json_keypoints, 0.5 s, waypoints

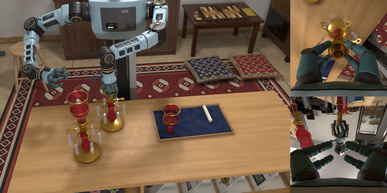R 409 -290 257, 40 92 -1, -92 40 0, 24, tips 19 -20 109, 19 20 109, -19 20 109, -19 -20 109. L 496 -69 223, -1 1 -100, -91 -41 0, 30, tips 20 22 130, 19 -24 131, -19 -23 130, -19 22 130. Base. Camera 1660 -7 1118, -78 8 -62, 10 100 1
{"right": {"points": [360.8, -400.1, 258.1, 428.6, -298.7, 257.0, 388.7, -281.4, 257.1], "thumb": [18.6, -19.8, 109.2], "index": [18.6, 20.0, 109.3], "middle": [-18.6, 19.7, 108.9], "ring": [-18.6, -19.9, 109.0]}, "left": {"points": [496.5, -70.1, 342.8, 472.9, -79.2, 222.9, 518.2, -58.9, 222.7], "thumb": [20.3, 21.8, 129.7], "index": [18.6, -24.1, 130.7], "middle": [-18.6, -22.6, 130.4], "ring": [-18.6, 21.5, 130.5]}, "base": [0.0, 0.0, 0.000]}

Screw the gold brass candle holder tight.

{"right": {"points": [360.6, -399.9, 257.9, 428.5, -298.7, 256.7, 388.9, -281.3, 256.5], "thumb": [18.6, -19.5, 109.1], "index": [18.6, 20.0, 109.2], "middle": [-18.6, 18.7, 108.9], "ring": [-18.6, -19.4, 108.9]}, "left": {"points": [497.3, -69.6, 344.0, 479.1, -70.5, 224.1, 513.7, -67.6, 223.9], "thumb": [18.6, -0.5, 120.8], "index": [18.6, 13.2, 111.7], "middle": [-18.6, 11.7, 113.4], "ring": [-18.6, -14.5, 111.3]}, "base": [0.1, -0.1, 0.000]}
